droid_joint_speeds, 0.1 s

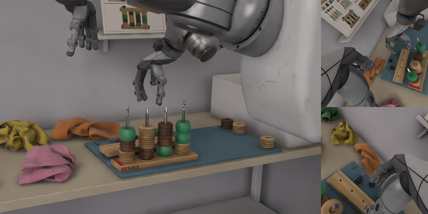R joints 83 34 -91 109 42 -69 92, 635 50 975, 0 0 -100, 97 25 0, 49, tips 13 18 134, 26 83 136, 7 84 136, -11 45 65. L joints 89 89 -85 131 86 -44 26, 570 262 1130, 0 0 -100, -77 64 0, 104, tips 9 10 133, 25 -112 135, 6 -113 135, -11 -113 131. Torso joints 763. Base. Camera -527 632 1288, 86 -45 -25, -46 -89 3

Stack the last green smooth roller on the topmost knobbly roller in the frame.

[-0.18, 0.13, -0.11, -0.53, 0.06, 0.88, -0.93, 0.47, 0.000, 0.000, 0.000, -0.010, 0.002, 0.000, 0.000, 0.000, 0.000, 0.000, -0.001, 0.009, 0.00, 0.01, 0.00, 0.01, 0.00, 0.00, 0.00, 0.00, 0.000, 0.000, 0.000, 0.000, 0.000, 0.000, 0.000, 0.000, 0.000, 0.000, 0.000, 0.000, 0.001, 0.000, 0.000, 0.00]
